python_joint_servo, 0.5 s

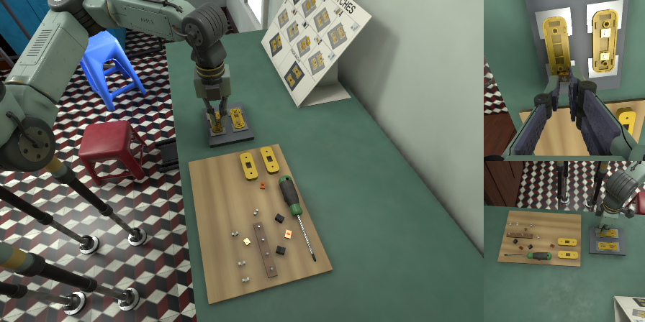R joints -80 105 80 115 -108 -92 52, 630 143 72, 1 -1 -100, 100 0 1, 11. Torso joints 546. Camera 651 -358 552, 5 58 -81, 99 -11 -2
arm.servo_j([-1.390, 1.826, 1.395, 2.013, -1.877, -1.608, 0.916])
arm.gripper.move(0.011)
torso.move(0.546)

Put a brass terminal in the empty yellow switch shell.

arm.servo_j([-1.420, 1.816, 1.434, 2.027, -1.850, -1.586, 0.819])
arm.gripper.move(0.008)
